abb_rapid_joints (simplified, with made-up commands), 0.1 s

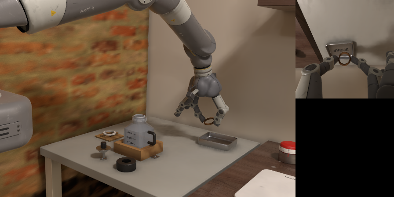R joints 14 67 24 54 -44 52 -89, 878 -47 104, 32 -2 -95, 8 100 0, 38, tips 0 -32 176, 30 120 161, 0 29 178, -30 121 160. Torso joints 912. Base. Camera -159 -594 420, 76 61 -21, 63 -78 3
MoveAbsJ [13.8,67.3,23.7,54.0,-43.6,52.1,-88.6], v10, fine, tool0;
g_MoveTo 37.9;
Set_thumb [0.0,-32.2,175.6];
Set_index [30.3,119.9,160.8];
Set_middle [0.0,29.0,177.9];
Set_ring [-30.3,120.8,160.3];
Set_torso [911.9];
Set_base [0.0,0.0,0.0];

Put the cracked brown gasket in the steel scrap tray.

MoveAbsJ [13.3,73.4,23.6,45.9,-43.6,51.0,-90.3], v400, fine, tool0;
g_MoveTo 36.3;
Set_thumb [0.0,-31.4,175.5];
Set_index [30.3,120.9,160.4];
Set_middle [0.0,28.3,177.6];
Set_ring [-30.3,121.1,160.0];
Set_base [-0.1,0.0,0.0];
